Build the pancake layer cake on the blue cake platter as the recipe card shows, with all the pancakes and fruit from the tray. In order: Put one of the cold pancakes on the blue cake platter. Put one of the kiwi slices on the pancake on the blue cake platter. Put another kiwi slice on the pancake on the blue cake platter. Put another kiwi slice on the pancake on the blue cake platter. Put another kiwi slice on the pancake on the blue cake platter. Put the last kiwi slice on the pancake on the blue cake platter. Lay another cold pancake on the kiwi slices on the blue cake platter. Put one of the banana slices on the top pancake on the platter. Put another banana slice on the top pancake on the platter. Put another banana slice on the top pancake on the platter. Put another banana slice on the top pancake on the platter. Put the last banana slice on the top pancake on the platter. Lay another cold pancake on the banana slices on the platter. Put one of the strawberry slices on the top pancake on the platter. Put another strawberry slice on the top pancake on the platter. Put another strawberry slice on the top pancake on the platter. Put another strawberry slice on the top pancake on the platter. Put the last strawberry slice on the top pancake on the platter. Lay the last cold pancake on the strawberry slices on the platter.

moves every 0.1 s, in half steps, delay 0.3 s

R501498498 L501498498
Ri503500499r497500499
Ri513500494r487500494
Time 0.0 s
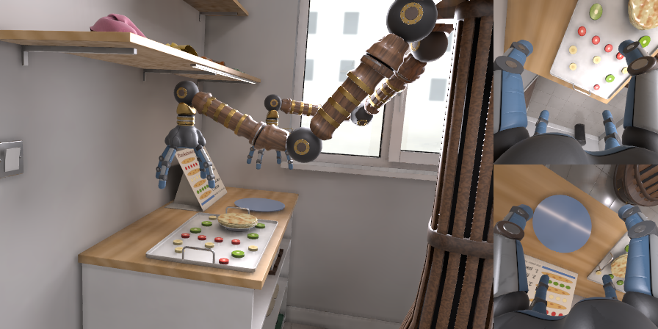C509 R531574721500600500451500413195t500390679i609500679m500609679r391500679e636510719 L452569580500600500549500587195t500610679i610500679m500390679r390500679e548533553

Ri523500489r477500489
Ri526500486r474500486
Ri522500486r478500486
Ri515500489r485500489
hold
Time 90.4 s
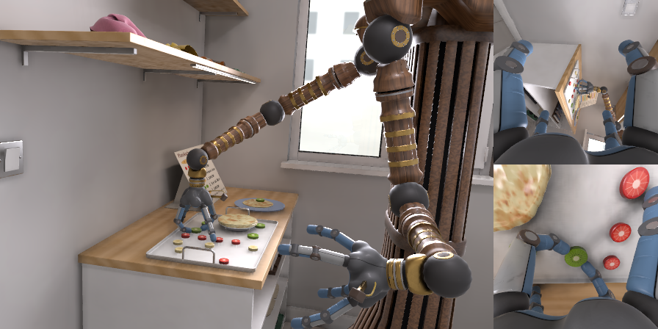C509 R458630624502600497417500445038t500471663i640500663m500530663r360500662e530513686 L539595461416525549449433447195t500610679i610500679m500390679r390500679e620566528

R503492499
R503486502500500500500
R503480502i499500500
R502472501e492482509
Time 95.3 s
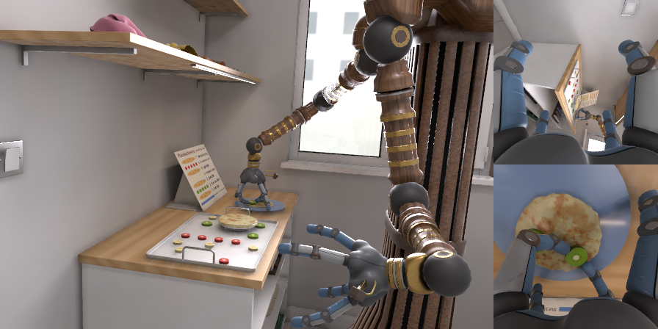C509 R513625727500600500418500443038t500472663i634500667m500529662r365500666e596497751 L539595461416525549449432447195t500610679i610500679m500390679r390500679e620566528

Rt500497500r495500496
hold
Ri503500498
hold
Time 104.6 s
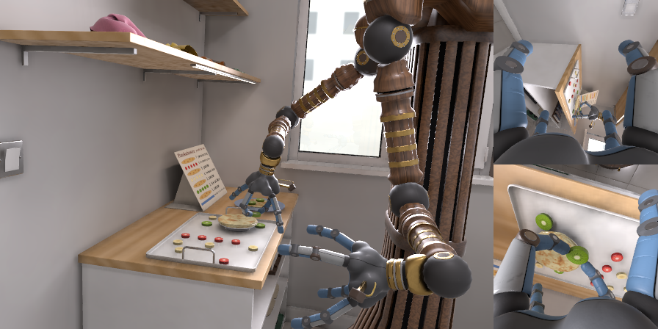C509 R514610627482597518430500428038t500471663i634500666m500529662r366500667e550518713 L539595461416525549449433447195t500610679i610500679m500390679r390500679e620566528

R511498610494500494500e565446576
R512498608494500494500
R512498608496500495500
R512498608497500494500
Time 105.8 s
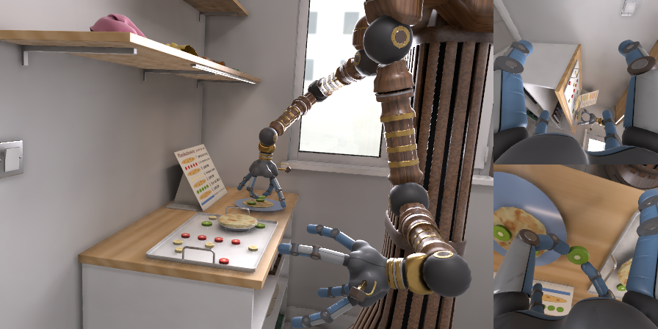C509 R522610695493600506431500427037t500471663i634500666m500528662r366500667e590484754 L539595461416525549449432447195t500610679i610500679m500390679r390500679e620566528

R506544561498500496500e527534497
R504550530498500496500e519554490
R502540508
R500524500
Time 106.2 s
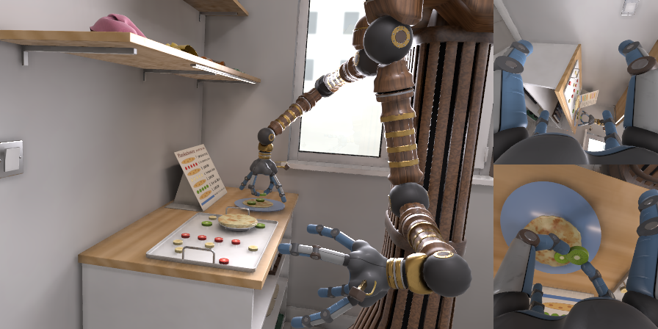C509 R524613720499600501431500427037t500471663i634500666m500528662r366500667e598479757 L539595461416525549449432447195t500610679i610500679m500390679r390500679e620566528

R500516496
R502514497
R501510498
R501506498
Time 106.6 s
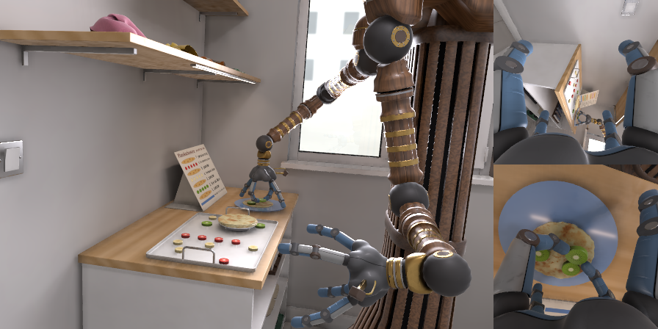C509 R525622725501600500431500427037t500471663i634500666m500528662r366500667e600488755 L539595461416525549449432447195t500610679i610500679m500390679r390500679e620566528

R501504498t500499500i503500498m499500500r497500498
R501502498t500497500i508500494m500503501r492500494
Rt500495500i510500492m500505501r489500491
Ri509500493m500505501r491500493
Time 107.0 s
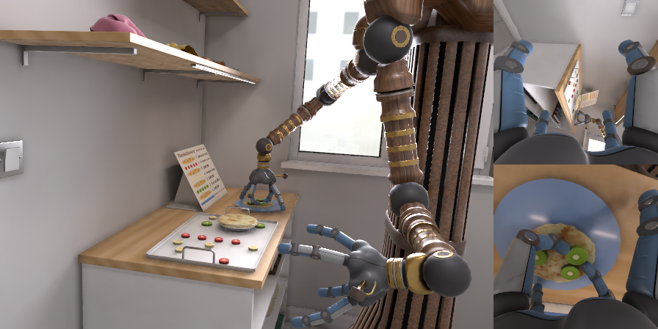C509 R525625724500600500431500427037t500471663i634500666m500528662r366500667e600490755 L539595461416525549449432447195t500610679i610500679m500390679r390500679e620566528

hold
hold
hold
hold
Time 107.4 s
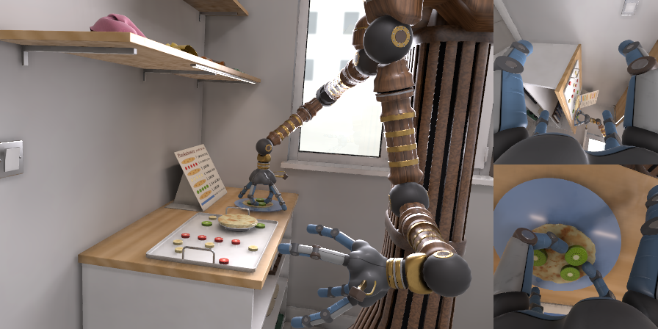C509 R525626724500600500431500427046t500467663i644500659m500532663r356500659e600490755 L539595461416525549449432447195t500610679i610500679m500390679r390500679e620566528

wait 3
R500496496
hold
R500498496
hold
hold
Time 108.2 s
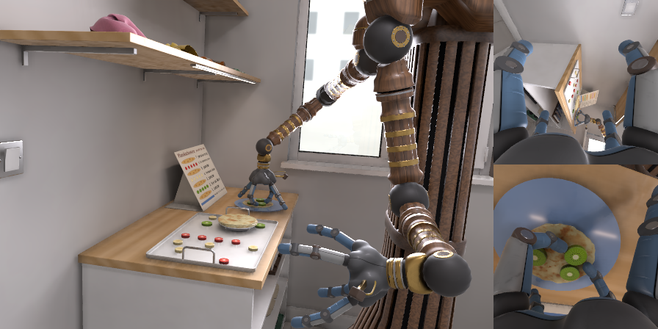C509 R524625724500600500431500427048t500466663i646500657m500534663r354500658e600490755 L539595461416525549449432447195t500610679i610500679m500390679r390500679e620566528

R503486499
R503476495499498502500t500500501
R500466479501490503500
R500466456504482505500
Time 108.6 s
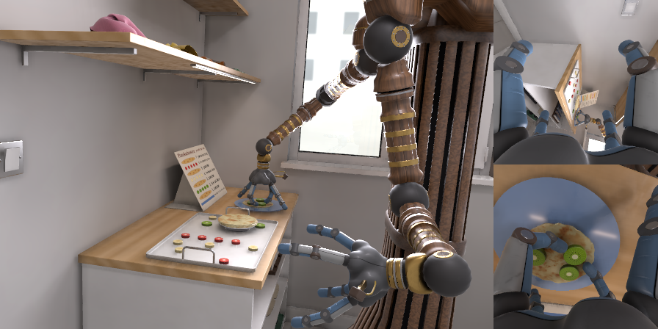C509 R524625724500600500431500427048t500466663i646500657m500534663r354500658e600490755 L539595461416525549449432447195t500610679i610500679m500390679r390500679e620566528

R499476426506472506500
R497490404506466506500
R496498394505464507500e455514486
R499500393504464509500e454516483
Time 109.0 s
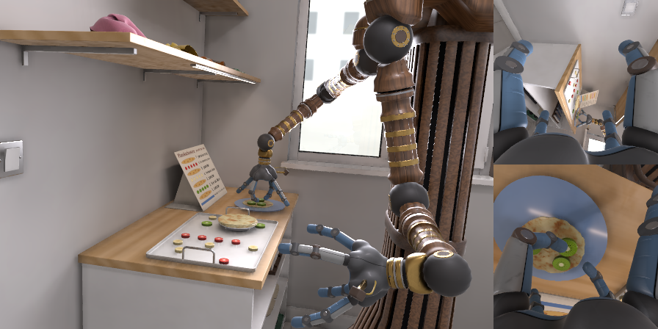C509 R524619718497600502439500421048t500466664i646500657m500534663r354500658e600487756 L540595461416525549449432447195t500610679i610500679m500390679r390500679e620566528

R499500393502464508500
R499498393502464508500
R500498396502464508500
R498498395501464510500
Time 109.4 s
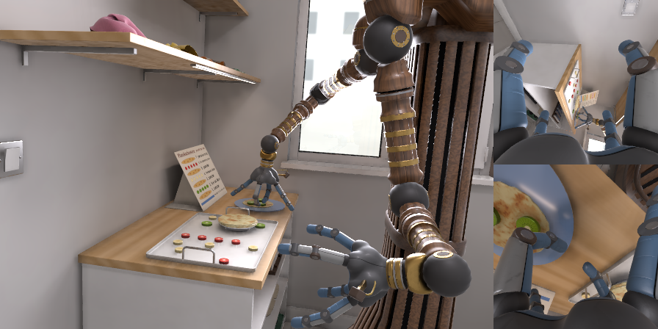C509 R523618695491600504463500407048t500466664i646500657m500534663r354500658e592489753 L539595461416525549449432447195t500610679i610500679m500390679r390500679e620566528

R498500395501464510500
R498500395501464510500
R499500401499464511500
R500500412499464511500
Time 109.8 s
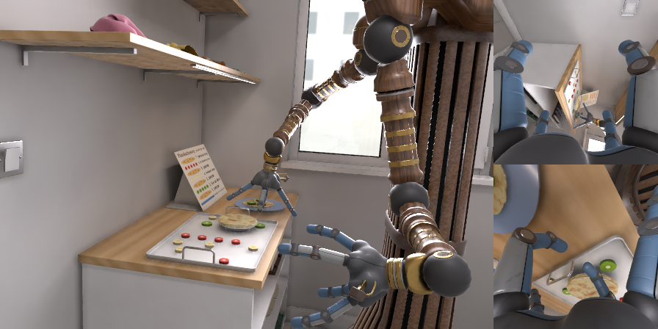C509 R522618672483599502490500401048t500466664i646500657m500534663r354500658e581494748 L539595461416525549449432447195t500610679i610500679m500390679r390500679e620566528

R501508434497464510500
R501518457497466510500
R502516480496472507500
R501508494497478505500
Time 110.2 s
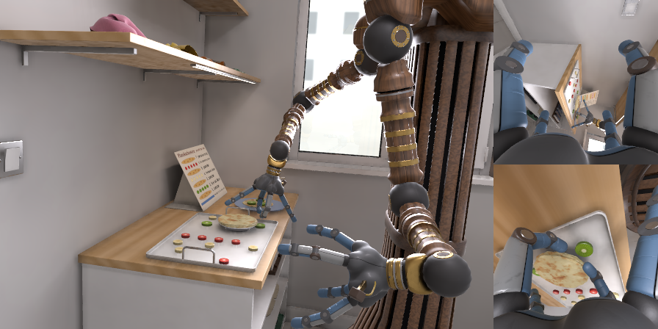C509 R521619654477597497514501401048t500466664i646500657m500534663r354500658e570500740 L539595461416525549449432447195t500610679i610500679m500390679r390500679e620566528

R501502503498486503500
hold
hold
hold
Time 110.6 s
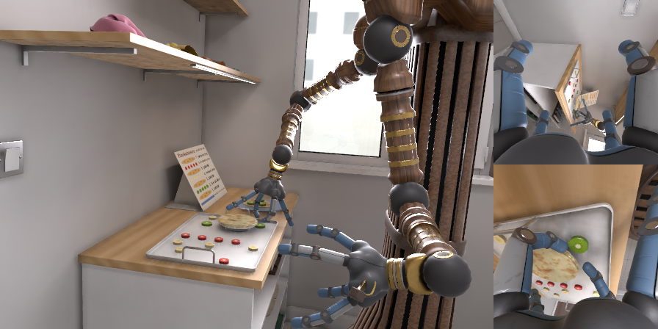C509 R521622647473596490536500407048t500466664i646500657m500534663r354500658e566500738 L539595461416525549449432447195t500610679i610500679m500390679r390500679e620566528

hold
hold
R502500501
hold
R502500501
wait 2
R500512500
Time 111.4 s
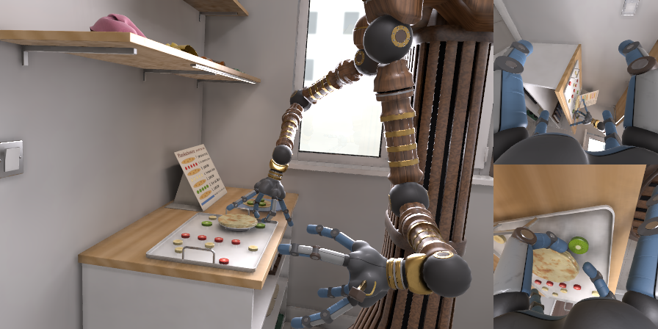C509 R521622648473596489537500407048t500466664i646500657m500534663r354500658e567499739 L539595461416525549449432447195t500610679i610500679m500390679r390500679e620566528

R500526500
R503530499
R502524501
R502518501
R503512499
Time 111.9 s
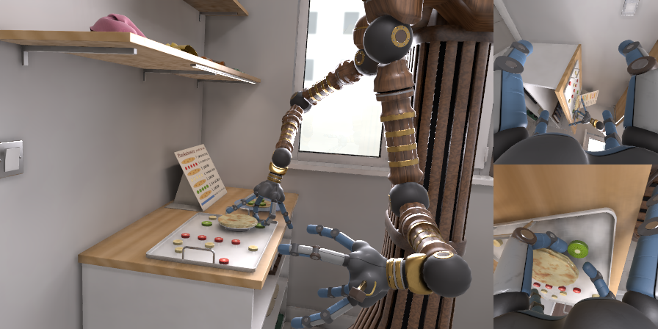C509 R520626648473596489537500407048t500466664i646500657m500534663r354500658e567501738 L539595461416525549449432447195t500610679i610500679m500390679r390500679e620566528

R503506499
R503504499i499500501m500500501
Rt500502500m500497500
Rt500504500m500495500
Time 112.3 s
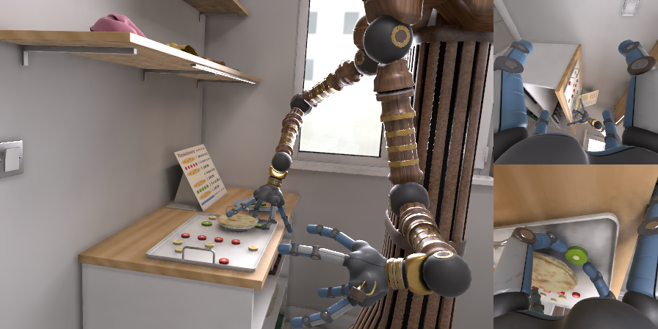C509 R520629648473596489537500407048t500466663i646500657m500534663r354500658e567503737 L539595461416525549449432447195t500610679i610500679m500390679r390500679e620566528

Rt500504500
Rm501495500
hold
Rt500502500
Rm501498499r501500501
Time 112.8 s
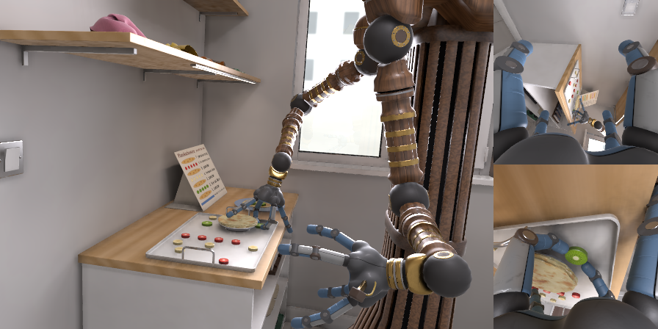C509 R520629648473596489537500407040t500470663i646500658m499530663r354500658e567503737 L539595461416525549449432447195t500610679i610500679m500390679r390500679e620566528

Ri497500503r503500503
Rt500502499i495500504r505500504
Ri495500504r505500504
Ri496500504
Ri493500505r505500504
hold
R500498500i494500505r505500504
R500494500i494500504r503500502
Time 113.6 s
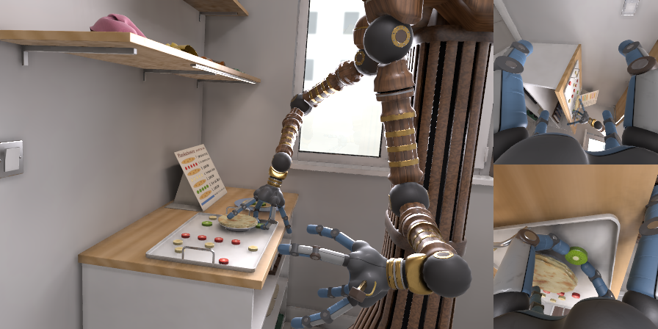C509 R521629648473596489537500407038t500471662i642500661m499529662r360500662e567503737 L539595461416525549449432447195t500610679i610500679m500390679r390500679e620566528

R500488500
R500480500m500498499
R500472500
R500464500
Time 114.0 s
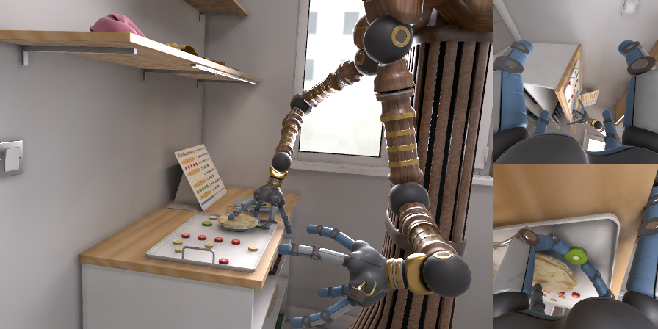C509 R521629648473596489537500407038t500471662i639500663m500529663r365500666e567503737 L539595461416525549449432447195t500610679i610500679m500390679r390500679e620566528

R500456500
R500452500
R503458499
R503468499m500499500
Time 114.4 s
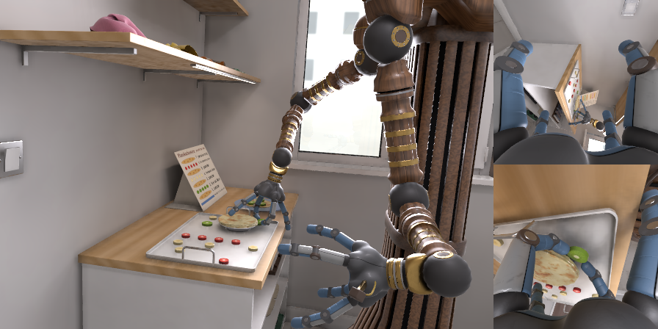C509 R520623648473596489537500407038t500471662i635500666m500529662r366500667e567500739 L539595461416525549449432447195t500610679i610500679m500390679r390500679e620566528

R503480499i511500492m500500501r489500491
R500488500i507500495m500499500r493500495
R500494500i502500499r498500498
Rt500501500i496500504r505500504
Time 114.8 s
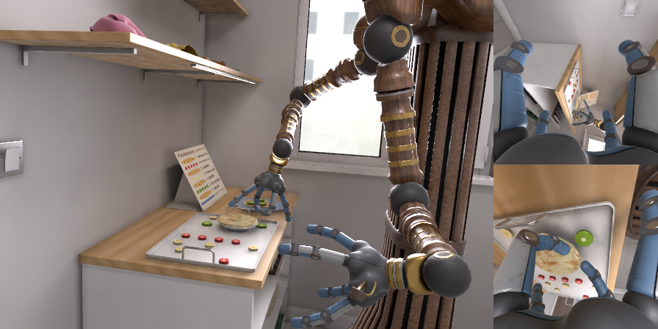C509 R520615648473596489537500407035t500472662i634500666m500527662r366500667e566494741 L539595461416525549449432447195t500610679i610500679m500390679r390500679e620566528

Rt500500501i505500496r496500496
Ri502500498m500499499r497500498
R503502499t500496501i506500495m500505501r493500494
R503510499t500493501m500508502
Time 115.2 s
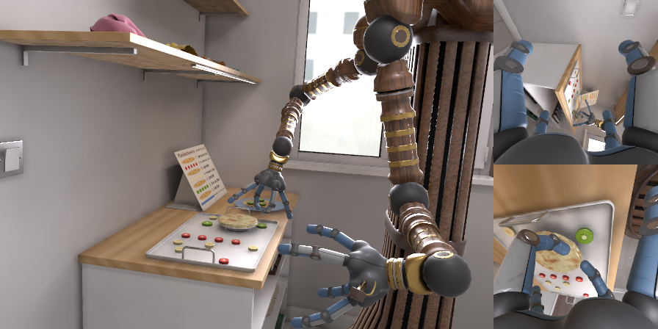C509 R520613648473596489537500407034t500472662i640500663m500527662r361500663e566493741 L539595461416525549449432447195t500610679i610500679m500390679r390500679e620566528

R503520499t500494501
R503532499
R503540499
R503530499
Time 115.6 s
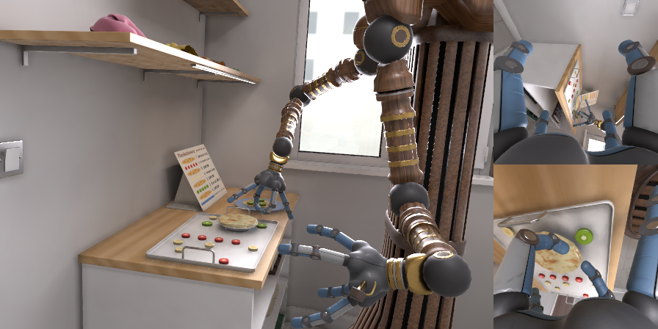C509 R520614648473596489537500407038t500470663i644500659m500528662r356500659e566494741 L539595461416525549449432447195t500610679i610500679m500390679r390500679e620566528

R502512501
hold
hold
hold
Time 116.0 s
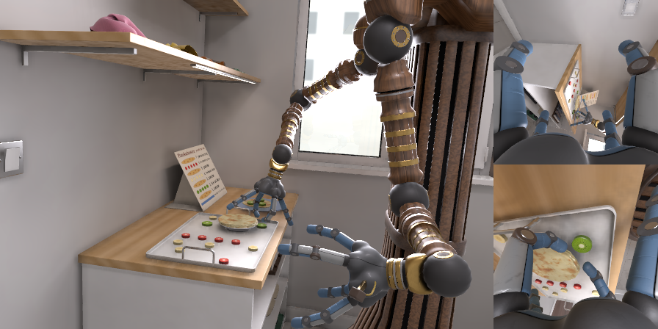C509 R521622648473596489537500407048t500466664i646500658m500534664r354500657e567498739 L539595461416525549449432447195t500610679i610500679m500390679r390500679e620566528

R507514500
R514528499
R512530500
R504524500
R503518499
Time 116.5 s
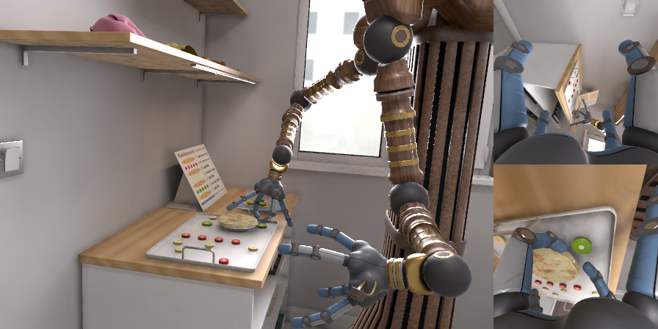C509 R521623648473596489537500407048t500466664i646500658m500534664r354500657e567499739 L539595461416525549449432447195t500610679i610500679m500390679r390500679e620566528

R503512499
R500506500
R502506501
hold
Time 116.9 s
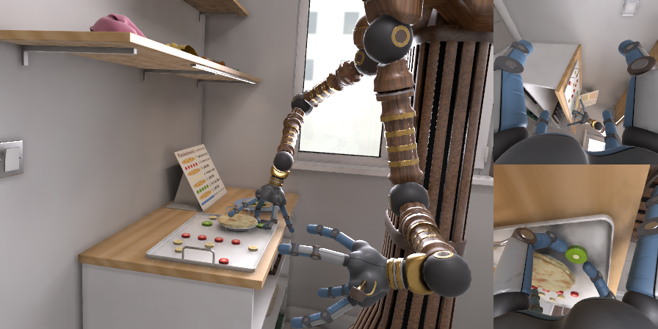C509 R522629648473596489537500407049t500466664i646500658m500534664r354500657e568504738 L539595461416525549449432447195t500610679i610500679m500390679r390500679e620566528

Rt500505500m500495500
hold
hold
Rm501496500
hold
